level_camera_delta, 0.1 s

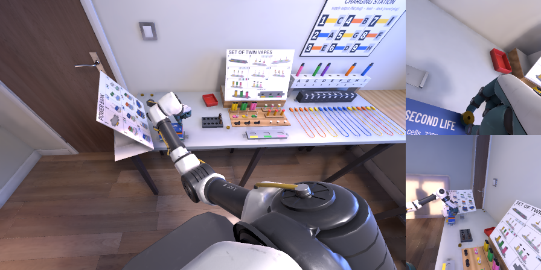R -107 544 567, 1 100 0, 22 0 98, 4, tips 9 33 124, 19 60 125, 7 45 69, -10 41 62, -21 40 57. Base. Head -32 47. Camera 646, 1 75 66, 100 -2 0

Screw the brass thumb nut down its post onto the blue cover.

R498499500500500500496t510515496i499486495m500500499r500500500l500500500 B500500500 E500500
